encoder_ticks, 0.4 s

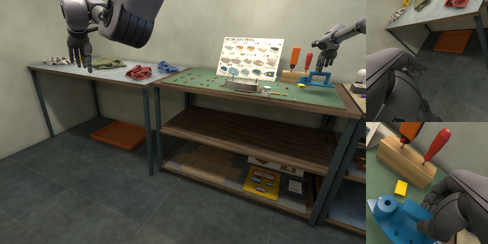R joints -13 52 69 24 -39 59, 342 -733 909, 0 1 -100, 57 -82 -1, 19, tips 14 31 124, 22 64 126, 5 65 125, -12 42 56, -28 39 51. L joints 21 21 80 23 -65 -4, 592 425 985, 0 0 -100, -100 0 0, 96, tips 15 12 123, 26 -105 124, 5 -106 125, -16 -106 122, -40 -102 103. Torso joints 611. Base. Camera -322 475 1141, 80 -42 -43, -46 -89 1
1900,2638,2832,2315,1603,2721,19,14,31,124,22,64,126,5,65,125,-12,42,56,-28,39,51,2290,2289,2961,2304,1306,2004,96,15,12,123,26,-105,124,5,-106,125,-16,-106,122,-40,-102,103,611,0,0,2048

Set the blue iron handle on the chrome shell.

1836,2663,3062,2246,1438,2871,4,21,74,99,20,38,115,5,42,114,-12,42,57,-27,39,52,2290,2289,2961,2304,1306,2004,96,15,12,123,26,-105,124,5,-106,125,-16,-106,122,-40,-102,103,611,0,0,2048
